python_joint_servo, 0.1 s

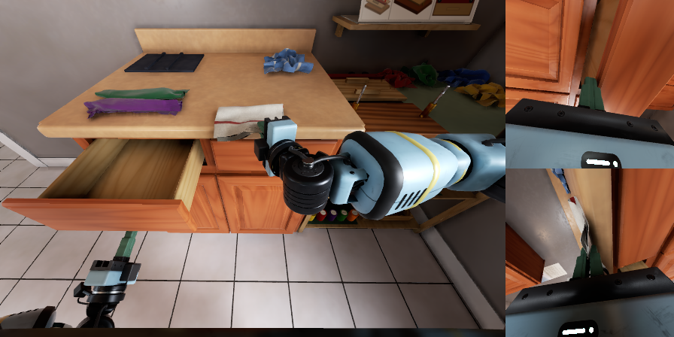R joints 125 29 -98 125 3 -80 7, 586 -23 912, 95 27 -18, -18 0 -98, 4. L joints 65 70 -101 121 -80 -86 40, 414 336 689, 99 -1 15, -15 1 99, 0. Torso joints 259. Base. Head 0 49. Camera 237 1 1157, 66 0 -75, 0 -100 0
right.servo_j([2.182, 0.505, -1.712, 2.186, 0.060, -1.390, 0.130])
right.gripper.move(0.004)
left.servo_j([1.132, 1.226, -1.763, 2.114, -1.403, -1.504, 0.700])
left.gripper.move(0.000)
torso.move(0.259)
base.move(0.000, 0.000, 0.000)
head.move(0.001, 0.848)

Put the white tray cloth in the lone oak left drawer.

right.servo_j([2.182, 0.506, -1.713, 2.186, 0.059, -1.389, 0.131])
right.gripper.move(0.006)
left.servo_j([1.117, 1.229, -1.763, 2.124, -1.437, -1.544, 0.705])
head.move(0.003, 0.848)
